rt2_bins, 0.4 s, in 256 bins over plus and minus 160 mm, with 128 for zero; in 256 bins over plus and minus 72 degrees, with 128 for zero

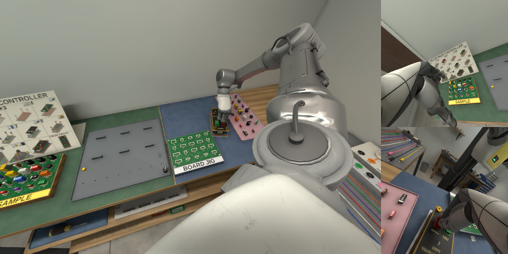R 419 -540 80, -5 5 -100, -74 67 7, 0, tips 17 43 134, 18 56 136, 7 47 76, -10 44 67. L 579 345 418, 0 0 -100, -100 0 0, 104, tips 9 10 133, 25 -112 135, 6 -113 135, -11 -113 131. Base. Head -39 48. Camera 116 -50 643, 51 -42 -75, -63 -77 0

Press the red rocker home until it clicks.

0 128 129 118 128 128 128 254 133 153 115 133 102 112 128 128 126 128 128 125 128 129 128 128 128 128 0 128 128 128 128 128 128 128 128 128 128 128 128 128 128 128 128 128
